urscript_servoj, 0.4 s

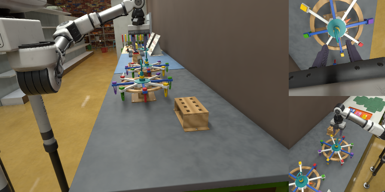R joints -94 109 75 80 73 108 96, 577 425 288, 0 0 -100, -100 -6 0, 46. Torso joints 605. Base. Camera 549 -583 402, 3 93 -36, 100 -6 -6
servoj([-1.6479, 1.9040, 1.3033, 1.3970, 1.2696, 1.8826, 1.6709])
rq_move(149)
set_torso([0.605])
set_base([0.000, 0.000, 0.0000])

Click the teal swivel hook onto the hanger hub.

servoj([-1.6643, 1.9129, 1.2887, 1.4190, 1.2554, 1.8911, 1.6576])
set_base([0.000, 0.000, 0.0001])
